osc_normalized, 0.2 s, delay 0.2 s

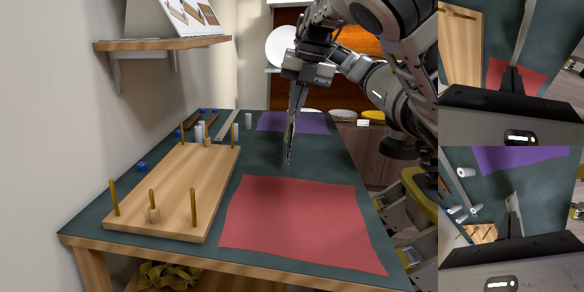R 311 -114 160, 21 0 -98, -98 -1 -21, 2. L 310 84 160, 20 1 -98, -98 0 -20, 2. Base. Camera 335 738 342, 23 -89 -39, -97 -23 -3

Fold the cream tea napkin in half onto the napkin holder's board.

[0.023, 0.076, 0.000, 0.001, -0.041, 0.000, 0.99, 0.023, 0.075, 0.000, -0.001, -0.041, 0.000, 1.00, 0.000, 0.000, 0.000]
